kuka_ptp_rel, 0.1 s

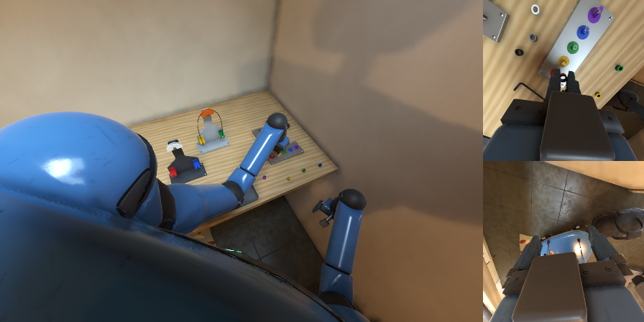R joints -9 8 98 0 -104 19, 490 -148 772, 5 1 -100, -17 -99 -2, 94. L joints -3 27 88 2 -100 -6, 640 175 876, 27 -5 -96, -18 -98 0, 15. Torso joints 629. Camera 91 39 1545, 49 30 -82, 53 -85 0

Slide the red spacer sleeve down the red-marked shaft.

L: PTP_REL {A1 0.50, A2 -0.45, A3 0.51, A4 0.14, A5 -0.08, A6 -0.45}
L: GRIP(0.4)
